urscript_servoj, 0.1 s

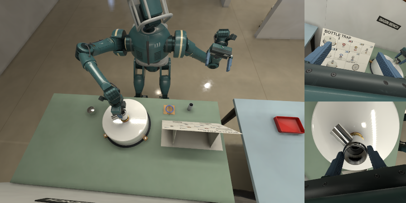R joints 120 22 -122 76 -58 80 129, 540 -140 962, 0 0 -100, -100 -6 0, 57. L joints 0 57 72 137 -89 88 21, 324 402 1159, 95 -19 -24, -16 -97 16, 110. Torso joints 301. Base. Camera 881 102 1736, -48 -6 -87, -7 100 -3
servoj([2.0956, 0.3829, -2.1329, 1.3236, -1.0115, 1.3878, 2.2600]) # right
rq_move(122) # right
servoj([-0.0038, 0.9904, 1.2531, 2.3874, -1.5583, 1.5383, 0.3737]) # left
rq_move(0) # left
set_torso([0.301])
set_base([0.000, 0.000, 0.0000])

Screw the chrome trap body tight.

servoj([2.1421, 0.3520, -2.2174, 1.3269, -0.9402, 1.3404, 2.7205]) # right
rq_move(145) # right
servoj([-0.0040, 0.9897, 1.2536, 2.3867, -1.5578, 1.5387, 0.3728]) # left
set_base([0.000, 0.000, 0.0004])
